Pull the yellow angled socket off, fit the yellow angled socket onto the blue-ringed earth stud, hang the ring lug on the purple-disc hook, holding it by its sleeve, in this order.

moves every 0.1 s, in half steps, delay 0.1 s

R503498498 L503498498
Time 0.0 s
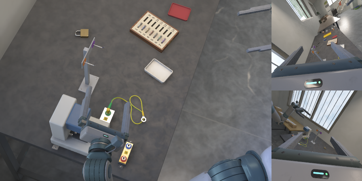C562 R619823481402507480479468592128e720884454 L500824414511515598589542484128e517890320

R503494498 L503494498
R503484498e498484501 L503482498e498484501
R502466499e498468501 L502466499e498468501
R502448499e498452501 L502448499e497450502
R503434498e497440507 L503434498e491438501
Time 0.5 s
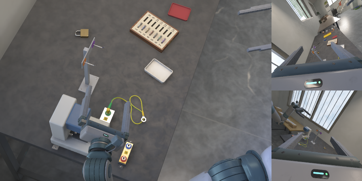C562 R619822481402507480478468592128e720882454 L500822414511515598589542484128e516888320

R503434498e499440506 L503432498e491438501
R503438498e498442504 L503436498e494440502
R504442499e498444501 L503442498e498444501
R504444499e499446498 L503444498e501446502
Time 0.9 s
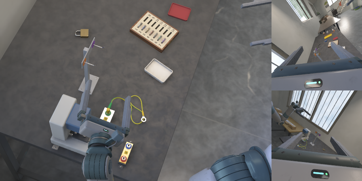C562 R619812481402507480478468592128e720873455 L500812414511515598589542484128e515878320

R503442498e500444500 L503442498e500444500
R503444498e499446498 L504444499e501446502
R502444499e500444500 L504442499e500444500
R502444499e499446498 L502442499e501444502
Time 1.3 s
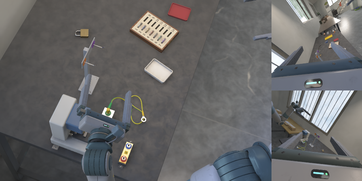C562 R619803481402507480478468592128e720864455 L500803414511515598589542484128e515870320

R502448499e499446496 L502446499e506446501
R503458498e500456493 L502458499e510456500
L503474498e510474500
hold
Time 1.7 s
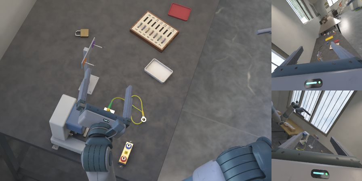C562 R619795481402507480478468592128e720856455 L500795414511515598589542483128e516861320

hold
hold
hold
L501516504496496498492
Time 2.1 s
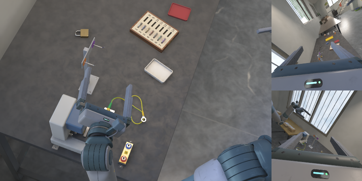C562 R619794481402507480478468592128e720854454 L500794414511515598589542484128e517860320

L498538511494494495474
L494576522487488489500
L489604530482484486482
L489628535480478482500
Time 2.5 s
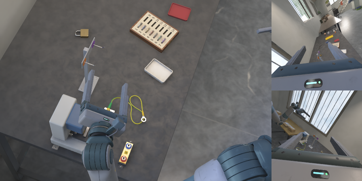C562 R619794481402507480478468592128e720854454 L499799416508518598591540485102e519862319

L489638535477476482485
L492644533476476480500
L495648531475476479489e564544500
L500650524475476479500e570546504
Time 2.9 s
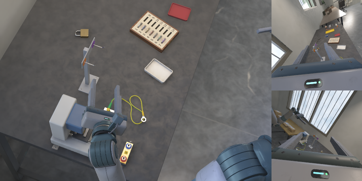C562 R619794481402507480478468592128e720854454 L497820422499529596595529492069e529869318

L507652520475474479494
L515650514473474480500
L520650510474476482496
L526650506474476482500
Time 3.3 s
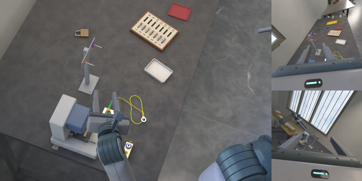C562 R619794481402507480478468592128e720854454 L497844426491542590599517502052e540876318

L530650501476476480496e587540511
L533648498475476479500e591538516
L533648498476476480497
L526644501477480482500
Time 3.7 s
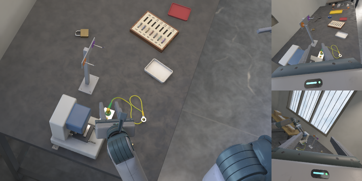C562 R619794481402507480478468592128e720854454 L501868426485555582599507513044e554882318

L516634505482484486500
L505608506489490491500
L497580507494494495500
L495546504
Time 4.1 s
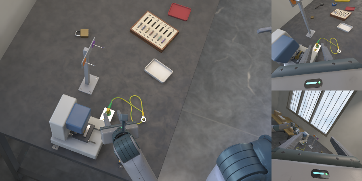C562 R619794481402507480479468592128e720854454 L504890427483564574598501522041e565886320

hold
L500506500
hold
hold
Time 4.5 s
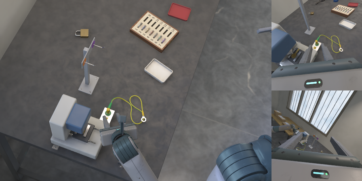C562 R619794481402507480479468592128e720854454 L504896428483566573597500523041e567886320

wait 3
L503494498
hold
hold
L500498497
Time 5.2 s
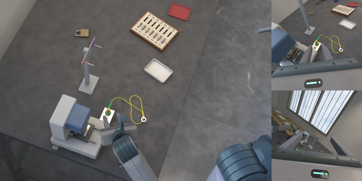C562 R619794481402507480479468592128e720854454 L504896428482566573597500523041e567886320

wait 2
L497510507500500500495
L496522518500498500489
L492536530
R502498499 L491544536500498500497e510510535
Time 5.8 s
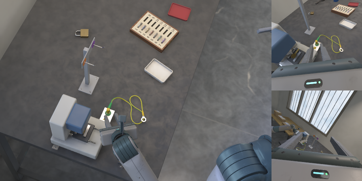C562 R619794481402507480479468592128e720854454 L503897429482566573597500523030e567886321

L490544534e507508534
L492538533501500502500e506506533
L493530527
L495522524
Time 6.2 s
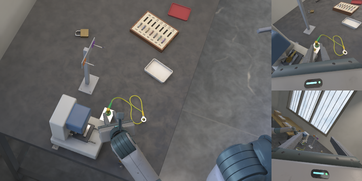C562 R619794481402507480479468592128e720854454 L502904435482566573597500524027e568888326

L496514515
hold
hold
hold
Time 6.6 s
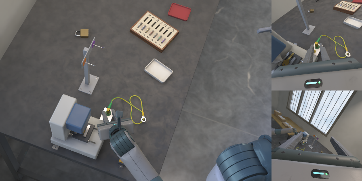C562 R619793481402507480479468592128e720854454 L501907438482565573597500524027e568888328

L502498499500500500473
hold
hold
hold
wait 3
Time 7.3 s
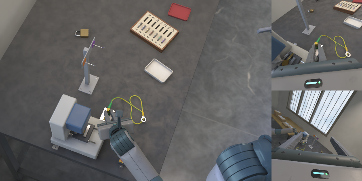C562 R619794481402507480479468592128e720854454 L501907438482565573597500524013e568888328

hold
L500492497
L500486497
L500478497503500500500
L500470497
L500460497
L500452497504500502500
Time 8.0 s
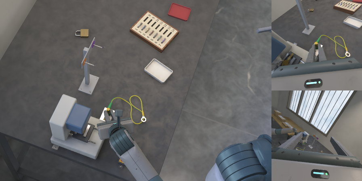C562 R619794482402507480478468592128e720854454 L501907438482566573597500524013e568888329

L500454497501500502500
L500466497
L502478499
L502486499
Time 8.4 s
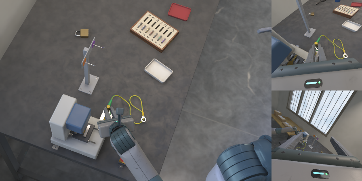C562 R620793481402507480479468592128e720854454 L501900438481565574597500524013e566887329

hold
hold
hold
hold
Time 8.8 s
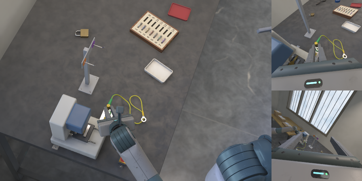C562 R619793481402507480478468592128e720854454 L501898438482565574597500524013e565887329

L510498483
L523498464
L541496434500502500500e539500445
L558496409
L568494392500504500500
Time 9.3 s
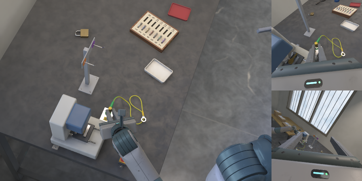C562 R619794482402507480478468592128e720854454 L504898434482565573597501524013e568887325

L573496383
L573496383499504498500
L569502391499504498500
L554516414e566474418
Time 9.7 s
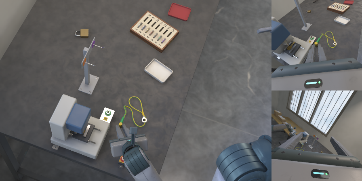C562 R620793481402507480479468592128e720854454 L514898416483565574597501522013e579885308

L538532440e559480445
L521538468502502499500e542490472
L509536486
hold
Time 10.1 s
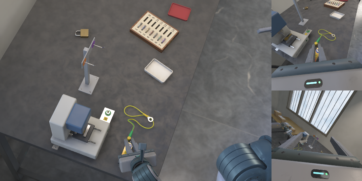C562 R620793481402507480479468592128e720854454 L522901405484566574598500521013e589881297

L500510497
hold
hold
hold
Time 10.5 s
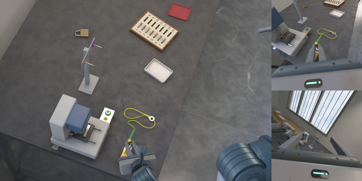C562 R619793481402507480478468592128e720854454 L522904404485565574598500521013e590881296

L502504499498500501500
L502506499500500503500
L502510499
L502510499
L500510497
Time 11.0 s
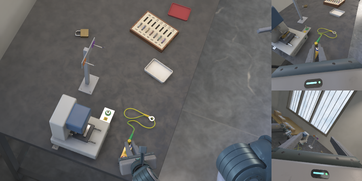C562 R619794481402507480479468592128e720854454 L522905404484566574598501521013e591881296

L500510497
hold
hold
hold
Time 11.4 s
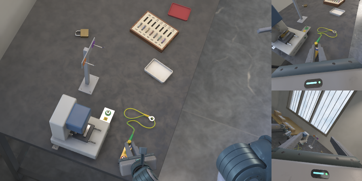C562 R620793481402507480479468592128e720854454 L522907404484565574598501521013e591881296

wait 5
L499500496
hold
hold
L499506496
L499512496497500500500
L499518496
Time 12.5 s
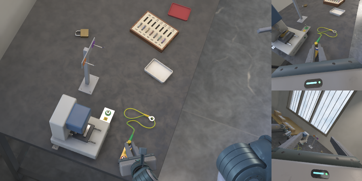C562 R620794481402507480479468592128e720854454 L522907404484565574598501520013e591881296

L499524496
L499528496
L499526496
L499528496496500498500
